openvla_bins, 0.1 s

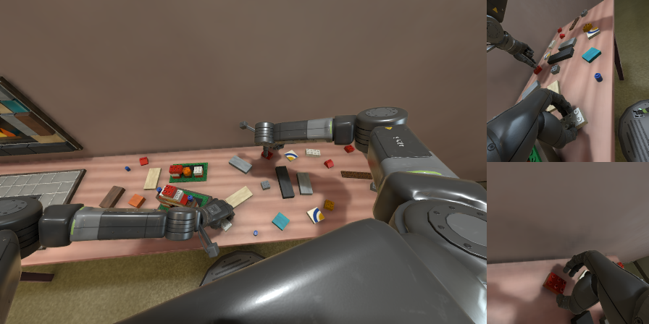R 120 -53 795, 0 59 81, 59 -65 48, 43, tips 15 18 124, 24 75 126, 6 75 125, -10 40 66, -22 39 59. L -73 217 634, 0 58 81, -71 57 -41, 26, tips 15 -26 124, 24 -67 125, 6 -67 125, -11 -42 56, -22 -42 51. Base. Head -20 54. Camera 662, 0 -59 -81

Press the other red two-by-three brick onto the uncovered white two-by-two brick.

128 130 131 128 128 128 112 128 128 128 128 128 128 128 128 128 128 128 128 128 128 128 128 128 128 128 128 128 30 128 128 128 128 128 128 128 128 128 128 128 128 128 128 128 128 128 128 128 128
